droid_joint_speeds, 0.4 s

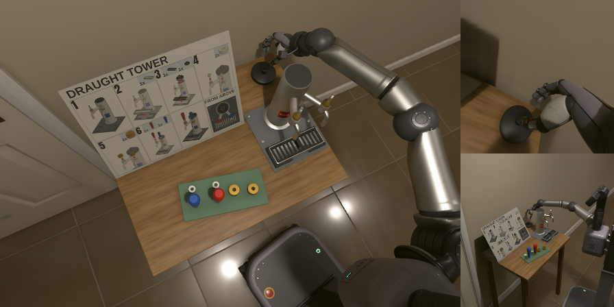R joints 106 31 61 46 -72 -44 40, 726 -223 898, 12 32 -94, 94 -35 0, 41, tips 13 13 104, 19 66 106, 5 66 105, -8 34 55. Torso joints 648. Base. Camera 371 255 1668, 21 -24 -95, -60 -80 7

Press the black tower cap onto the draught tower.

[-0.03, 0.00, -0.03, 0.01, 0.01, 0.05, 0.01, 0.49, 0.000, 0.000, 0.000, 0.000, 0.000, 0.000, 0.000, 0.000, 0.000, 0.000, 0.000, 0.000, 0.000, 0.000, 0.000, 0.000]
